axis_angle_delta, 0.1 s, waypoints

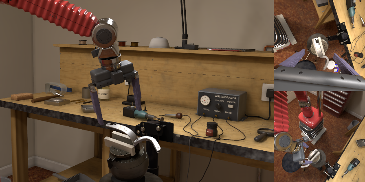R 439 431 270, -1 32 -95, 52 81 27, 128. Camera 1026 -427 510, -51 84 -16, 85 53 3

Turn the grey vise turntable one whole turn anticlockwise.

position: 0.1 -0.8 2.5; rotation: -0.80 0.58 -0.17 0.4
